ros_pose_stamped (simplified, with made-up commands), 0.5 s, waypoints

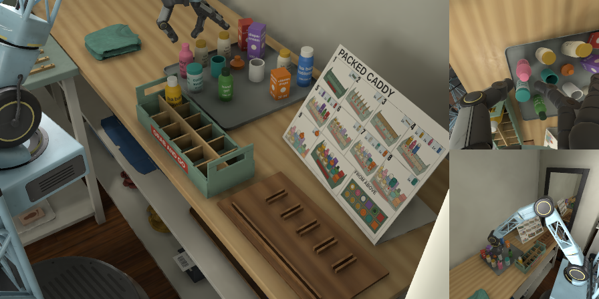R 700 156 959, 4 -2 -100, 91 -40 4, 40, tips 0 -33 175, 30 125 157, 0 30 178, -30 125 157. Base. Camera -223 -967 1778, 52 53 -67, 72 -70 0
pose: {position: {x: 0.7005, y: 0.1555, z: 0.9588}, orientation: {x: 0.838, y: 0.546, z: 0.009, w: 0.018}}
gripper: {position: 0.0401}
thumb: {thumb_x: 0.0000, thumb_y: -0.0330, thumb_z: 0.1753}
index: {index_x: 0.0303, index_y: 0.1248, index_z: 0.1568}
middle: {middle_x: 0.0000, middle_y: 0.0304, middle_z: 0.1777}
ring: {ring_x: -0.0303, ring_y: 0.1246, ring_z: 0.1570}
base: {forward: 0.0000, left: 0.0000, turn_left: 0.000}

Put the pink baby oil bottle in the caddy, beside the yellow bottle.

pose: {position: {x: 0.7020, y: 0.1560, z: 0.9474}, orientation: {x: 0.838, y: 0.545, z: 0.013, w: 0.017}}
gripper: {position: 0.0402}
thumb: {thumb_x: 0.0000, thumb_y: -0.0331, thumb_z: 0.1753}
index: {index_x: 0.0303, index_y: 0.1240, index_z: 0.1568}
middle: {middle_x: 0.0000, middle_y: 0.0305, middle_z: 0.1777}
ring: {ring_x: -0.0303, ring_y: 0.1245, ring_z: 0.1570}
base: {forward: 0.0001, left: 0.0000, turn_left: 0.000}
